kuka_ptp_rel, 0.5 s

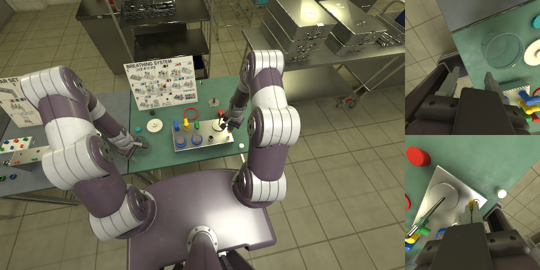R joints 11 37 31 98 -1 13 35, 412 -255 129, 1 -1 -100, -70 -71 0, 6. L joints 13 38 21 119 3 3 44, 354 258 143, 1 0 -100, 87 -50 1, 60. Torso joints 852. Base. Camera 6 -13 889, 46 -9 -88, -20 -98 0

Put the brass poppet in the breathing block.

R: PTP_REL {A1 -14.45, A2 -3.22, A3 0.89, A4 3.20, A5 -0.38, A6 -1.33, A7 -20.27}
R: GRIP(0.0)
L: PTP_REL {A1 -0.02, A2 0.01, A3 -0.01, A4 0.00, A5 -0.03, A6 0.00, A7 0.06}
